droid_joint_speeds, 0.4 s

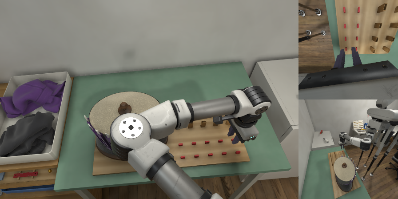R joints -48 97 95 127 88 83 -1, 614 -97 136, 1 2 -100, 98 21 2, 22. Torso joints 685. Base. Camera 258 189 868, 61 0 -79, -7 -100 -6

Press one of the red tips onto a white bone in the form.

[0.27, -0.18, 0.29, -0.06, 0.28, -0.16, 0.22, 0.80, 0.000, 0.000, 0.000, 0.000]
